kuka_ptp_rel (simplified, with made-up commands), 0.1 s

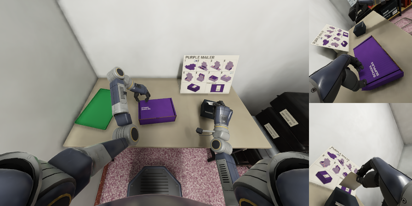R joints -27 -27 37 107 45 17 -29, 470 -361 969, 86 -26 -45, 43 -13 89, 0, tips 15 42 124, 24 52 126, 6 54 125, -10 42 56, -22 41 51. L joints -21 47 34 71 13 -108 -79, 544 80 928, 0 0 -100, -19 98 0, 32, tips 15 -24 124, 24 -70 125, 6 -70 126, -10 -40 66, -22 -39 60. Torso joints 605. Base. Head 0 52. Camera 108 -1 1459, 61 0 -79, 0 -100 0

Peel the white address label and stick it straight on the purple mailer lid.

R: PTP_REL {A1 1.02, A2 0.30, A3 -3.57, A4 0.93, A5 2.23, A6 0.04, A7 -3.91}
L: PTP_REL {A1 -0.01, A2 0.08, A3 -0.02, A4 0.05, A5 -0.02, A6 -0.10, A7 0.07}
SET_torso({t1 -0.8})
